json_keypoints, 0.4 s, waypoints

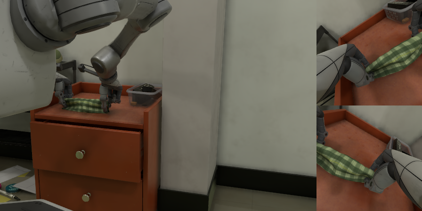R 672 206 414, -5 14 -99, 97 26 -1, 0, tips 17 41 129, 19 61 131, 7 47 75, -11 44 67. L 627 374 414, 3 -14 -99, -98 -22 0, 0, tips 18 -42 129, 19 -59 130, 7 -47 75, -11 -43 67. Camera -393 -686 789, 82 51 -25, 53 -85 2
{"right": {"points": [677.4, 188.9, 532.3, 662.2, 203.2, 413.7, 681.5, 208.4, 413.5], "thumb": [17.4, 40.8, 129.2], "index": [18.9, 60.5, 130.9], "middle": [6.9, 47.3, 75.1], "ring": [-10.8, 43.7, 67.2]}, "left": {"points": [623.7, 390.6, 532.3, 617.4, 371.6, 413.5, 636.9, 376.0, 413.5], "thumb": [17.6, -42.0, 129.3], "index": [18.9, -59.3, 130.2], "middle": [7.0, -47.2, 75.4], "ring": [-10.6, -43.4, 67.4]}}

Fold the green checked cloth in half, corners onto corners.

{"right": {"points": [676.9, 188.3, 562.0, 658.2, 201.6, 443.4, 684.8, 208.7, 443.2], "thumb": [15.2, 34.1, 133.0], "index": [17.1, 68.4, 134.7], "middle": [6.9, 47.3, 70.2], "ring": [-10.8, 44.7, 63.2]}, "left": {"points": [623.2, 390.4, 561.9, 614.3, 370.9, 443.1, 639.6, 376.6, 443.1], "thumb": [15.5, -35.7, 132.9], "index": [16.4, -67.5, 133.9], "middle": [7.1, -47.2, 70.6], "ring": [-10.6, -44.4, 63.2]}}
